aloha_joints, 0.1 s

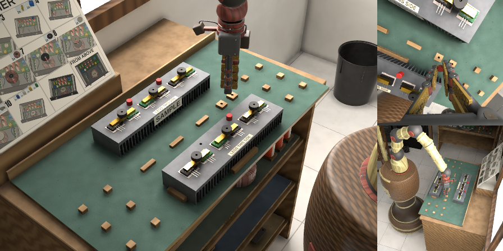R joints 68 13 36 96 -1 35 140, 227 -484 87, -1 -1 -100, -45 -89 1, 13. Torso joints 210. Base. Camera 616 502 890, -20 -72 -67, -96 28 -2
[1.181, 0.219, 0.624, 1.675, -0.012, 0.617, 2.436, 0.10, 0.210, 0.000, 0.000, 0.000]

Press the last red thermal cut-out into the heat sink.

[1.087, 0.154, 0.628, 1.737, -0.004, 0.624, 2.522, 0.00, 0.210, 0.000, 0.000, 0.000]
